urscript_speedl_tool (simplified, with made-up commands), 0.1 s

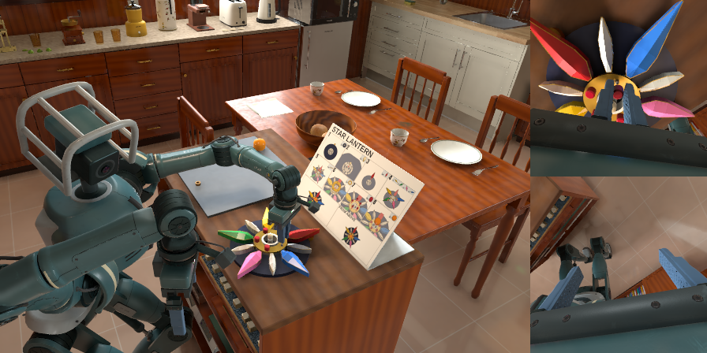R -133 632 529, 0 100 0, -1 0 -100, 110. L 75 841 952, 1 100 0, -54 0 -84, 15. Base. Camera 911, 1 55 83, 100 -2 0

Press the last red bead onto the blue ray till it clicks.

right: speedl(in_tool([0.000, 0.000, 0.000, 0.00, 0.00, 0.00]), a=5)
right: rq_move(0)
left: speedl(in_tool([0.000, 0.002, 0.063, 0.00, 0.00, 0.00]), a=5)
left: rq_move(255)
set_base([0.000, 0.000, 0.00])
